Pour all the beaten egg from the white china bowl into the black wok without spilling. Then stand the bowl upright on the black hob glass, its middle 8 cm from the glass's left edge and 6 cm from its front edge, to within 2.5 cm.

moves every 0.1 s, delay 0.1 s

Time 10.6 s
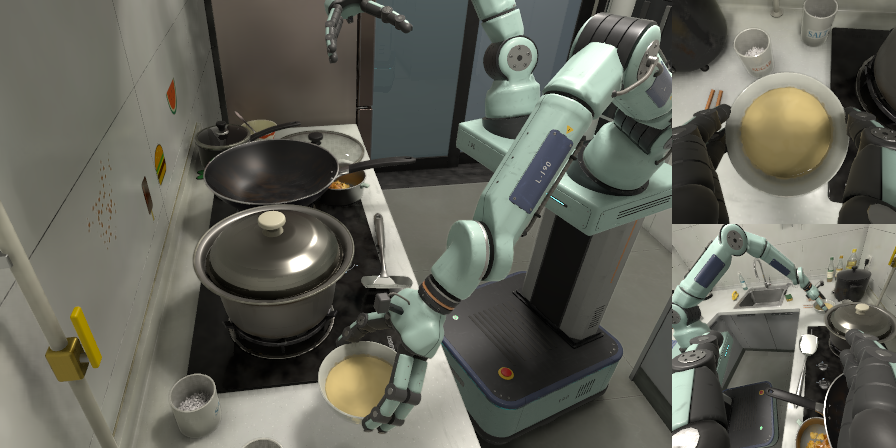C535 R518575544533540414406523474153t500408677i515590678m485590678e576517622 L511662379441579482471500596139t500586677i515424678m485425678e605548436

L526471533501504500500
L525470537501505500500
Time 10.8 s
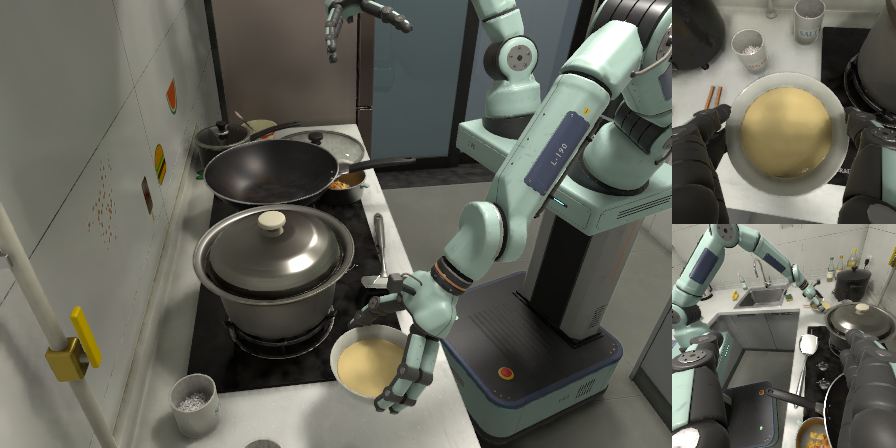C535 R518575544533540414406523474153t500408677i515590678m485590678e576517622 L516656385441579484474500596139t500586677i515424678m485425678e612540437

L525470540500506499500
L521470543500507499500
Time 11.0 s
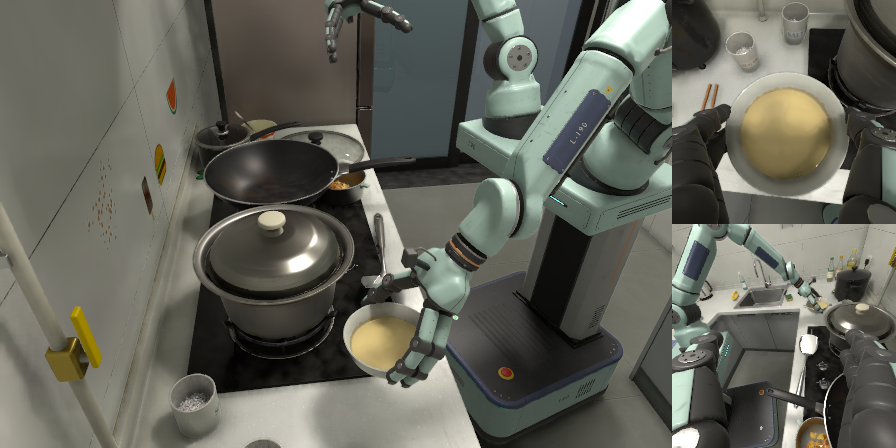C535 R518575544533540414406523474153t500408677i515590678m485590678e576517622 L521650393440579486477500597139t500586677i515424678m485425678e619533440

L518470544501507500500
L514472545501508500500
